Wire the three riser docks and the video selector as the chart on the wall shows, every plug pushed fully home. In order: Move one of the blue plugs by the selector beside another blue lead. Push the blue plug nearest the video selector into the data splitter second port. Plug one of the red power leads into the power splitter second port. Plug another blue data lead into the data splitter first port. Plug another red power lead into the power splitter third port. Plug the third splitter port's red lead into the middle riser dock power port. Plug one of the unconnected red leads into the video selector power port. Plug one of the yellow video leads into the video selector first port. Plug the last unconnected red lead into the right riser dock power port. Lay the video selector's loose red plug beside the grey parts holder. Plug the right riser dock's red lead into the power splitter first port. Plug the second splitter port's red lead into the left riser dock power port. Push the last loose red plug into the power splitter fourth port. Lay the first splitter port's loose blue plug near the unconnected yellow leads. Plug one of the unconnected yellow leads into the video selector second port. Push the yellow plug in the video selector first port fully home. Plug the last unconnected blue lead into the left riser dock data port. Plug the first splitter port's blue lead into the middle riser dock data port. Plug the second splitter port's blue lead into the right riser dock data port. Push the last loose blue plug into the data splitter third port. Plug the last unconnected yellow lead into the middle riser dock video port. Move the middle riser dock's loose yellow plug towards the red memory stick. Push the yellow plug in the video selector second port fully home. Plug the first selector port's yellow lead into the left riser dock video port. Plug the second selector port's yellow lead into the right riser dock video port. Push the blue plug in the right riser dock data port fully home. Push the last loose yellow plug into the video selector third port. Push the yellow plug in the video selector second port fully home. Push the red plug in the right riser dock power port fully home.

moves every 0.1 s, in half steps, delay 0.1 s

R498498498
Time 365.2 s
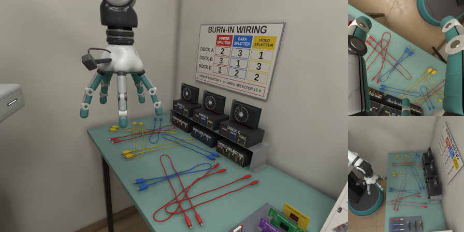C522 R470543368500600500478500597158t500410647i585472647m553573647r447573647l415472647e383429357

Rt500508503i496502502m498497502r503497502l504502502
Rt500537510i482508507m488484507r512485507l518508507
Rt500568507i461516510m475467510r526467510l538517510
Rt500589489i451519507m468457507r533459507l548521507
Rt500575476i455517502m472462502r530463502l544519501
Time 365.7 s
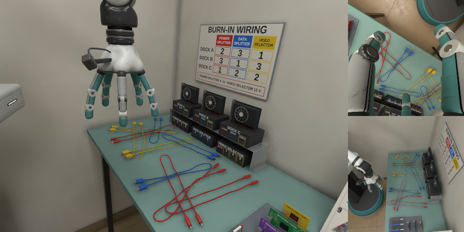C522 R470543368500600500478500598093t500462657i561483655m537551655r464552655l439483655e383429357

Rt500543479i473510499r518477499l527511499
Ri491504499m495493499r505493499l507503500
Rt500505496i501500500m499499499r501498499l502501499
Rt500496503i495500492m495493491r505492491l506500491
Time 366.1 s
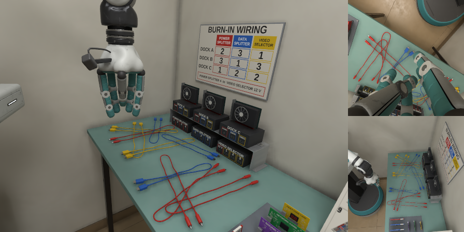C522 R470543368500600500478500598036t500521634i528495656m516523656r486525656l470497656e383429357

Rt500488508i493499474m497495474r502494475l508498475
Rt500483510i495498458m499498459r497499458l502495459
Rt500485509i506496463m505506464r495505464l495494466
Rt500489507r498506476l493495479
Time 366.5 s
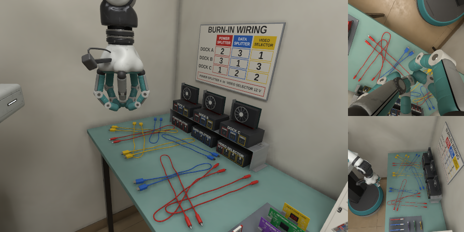C522 R470543368500600500478500598019t500511640i518495622m513515624r487516624l481495623e383429357

Rt500493504i506497493m503505492r498503492
Ri503498497m501503497r499502497l497499497
Ri499500500l500501499
Rt500512488i492503503l508503503
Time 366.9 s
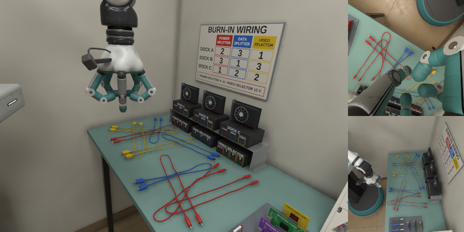C522 R470543368500600500478500598020t500501646i525492609m516521609r485521609l475492609e383429357

Rt500519482i492503503l508503503
Rt500517480i492503502l508502502
Rt500512480i492503502l508502502
Rt500508481i492503501l508503501
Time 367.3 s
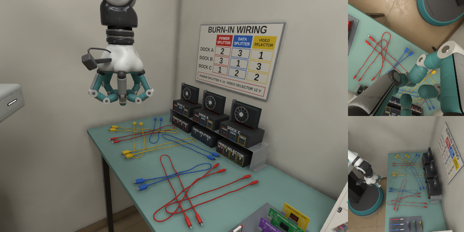C522 R470543368500600500478500598033t500520626i517495612m516522608r484522608l483495613e383429357

Rt500506481i491502501l509503501
Rt500503484i491502501l509503501
Ri491502501l509502501
Ri494502502l506501502
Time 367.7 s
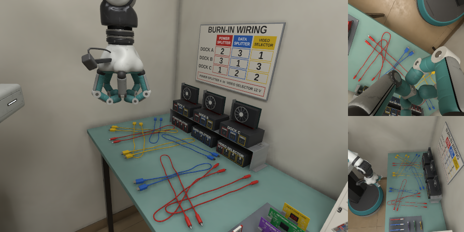C522 R470543368500600500478500598039t500528602i509497617m516522608r484522608l491498617e383429357

Ri496501504l503500504
Ri498500504l502500504
Ri499500505l501500505
Ri500500505l500499505
Ri501500505l499499505
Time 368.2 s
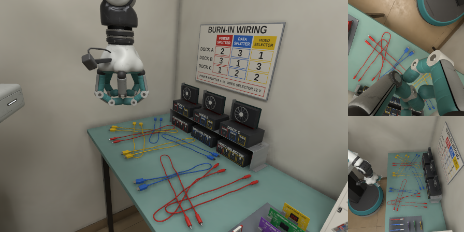C522 R470543368500600500478500598038t500528600i507498625m516522608r484522608l493498626e383429357

Ri502499506l498499506
R498498496i502499506l498499506
Ri503499506l497499506
R498498496i503499506l497499506
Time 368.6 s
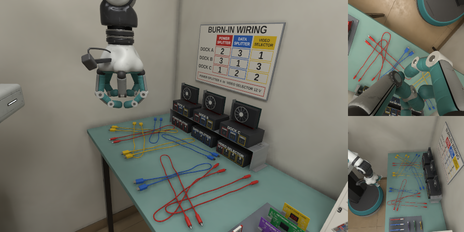C522 R470543368500600500478500598038t500528600i510497633m516522608r484522608l490497634e383429357

Ri504499506l496499506
Ri504499506l496499505
R498498498i499500503l498499504
Ri505498505l495498505
Ri506498505l495498505
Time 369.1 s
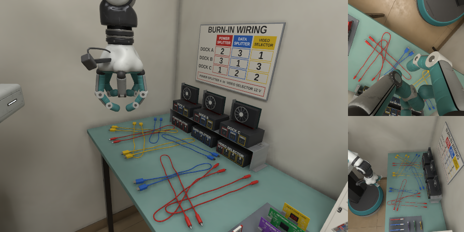C522 R470543368500600500478500598038t500528600i514496641m516522608r484522608l485495642e382429357

Ri507498505l495498504
hold
hold
hold
